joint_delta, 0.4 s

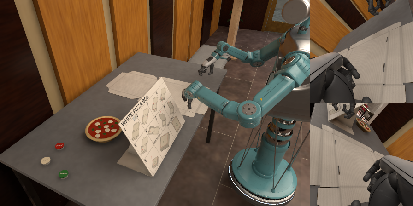R joints 41 18 -31 98 44 -74 -12, 536 -71 89, 8 9 -99, 64 76 12, 29, tips 16 17 107, 16 77 108, 6 43 74. L joints 47 56 -43 91 87 -54 -34, 537 284 88, 7 -10 -99, -64 76 -12, 28, tips 16 -17 107, 16 -77 108, 6 -44 75. Torso joints 298. Base. Camera 206 1326 885, 37 -72 -59, -89 -45 -2

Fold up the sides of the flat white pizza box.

R521517491544504484533500t500500500i500500500m500500501 L481510558545480474525501t500500500i500500500m500500500 T459 B500500500
